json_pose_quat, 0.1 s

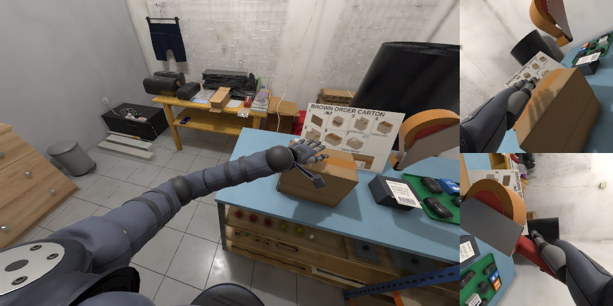R 618 -522 1221, 27 -62 -74, 94 33 6, 0, tips 65 96 79, 21 41 79, 5 42 75, -12 40 70, -28 42 66. L 576 -124 972, 33 -22 -92, -77 51 -40, 29, tips 56 -104 74, 27 -143 97, 4 -153 102, -18 -145 97, -40 -123 85. Base. Head 17 43. Camera 130 23 1396, 70 22 -68, 30 -96 0
{"right": {"position": [0.618, -0.522, 1.221], "rotation": [0.311, 0.548, 0.754, -0.185], "gripper": 0.000, "thumb": [0.065, 0.096, 0.079], "index": [0.021, 0.041, 0.079], "middle": [0.005, 0.042, 0.075], "ring": [-0.012, 0.040, 0.070], "little": [-0.028, 0.042, 0.066]}, "left": {"position": [0.576, -0.124, 0.972], "rotation": [0.095, -0.463, 0.863, -0.179], "gripper": 0.029, "thumb": [0.056, -0.104, 0.074], "index": [0.027, -0.143, 0.097], "middle": [0.004, -0.153, 0.102], "ring": [-0.018, -0.145, 0.097], "little": [-0.040, -0.123, 0.085]}, "base": [0.000, 0.000, 0.000], "head": [0.300, 0.749]}

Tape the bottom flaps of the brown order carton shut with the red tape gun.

{"right": {"position": [0.621, -0.516, 1.231], "rotation": [0.275, 0.574, 0.757, -0.147], "thumb": [0.064, 0.095, 0.080], "index": [0.022, 0.041, 0.073], "middle": [0.005, 0.043, 0.070], "ring": [-0.012, 0.041, 0.065], "little": [-0.028, 0.043, 0.064]}, "left": {"position": [0.576, -0.123, 0.972], "middle": [0.005, -0.154, 0.102], "ring": [-0.018, -0.145, 0.098]}, "head": [0.298, 0.749]}
